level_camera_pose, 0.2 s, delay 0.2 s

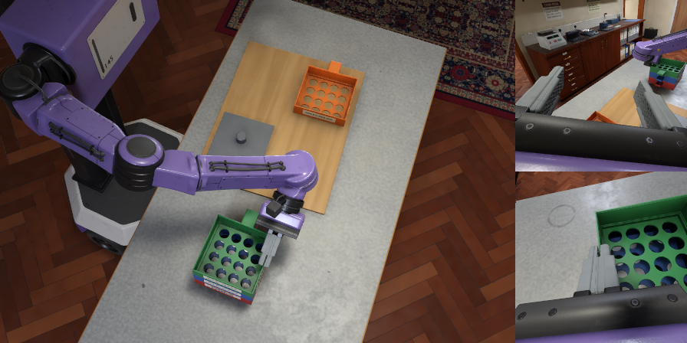R 52 1190 377, -32 57 -76, -93 -2 37, 2. L 132 956 982, 38 7 -92, -90 28 -34, 94. Base. Camera 2101, 3 89 45, 100 -3 0
R513797344468557424407498537002 L533739496538507408410528466094 B500500500

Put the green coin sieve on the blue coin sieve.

R513798344468557424407498537027
